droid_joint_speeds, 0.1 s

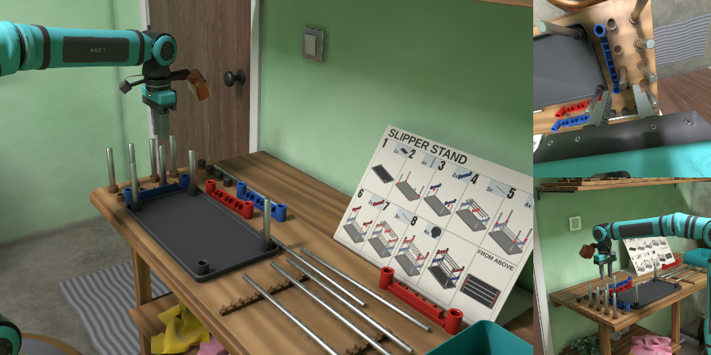R joints -38 -4 102 0 82 16, 501 339 177, 0 -1 -100, -36 93 0, 38. Base. Camera 428 -1048 671, 23 88 -41, 97 -25 2

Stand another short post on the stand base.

[0.00, 0.00, 0.00, 0.00, 0.00, 0.00, 0.66, 0.000, 0.000, 0.00]
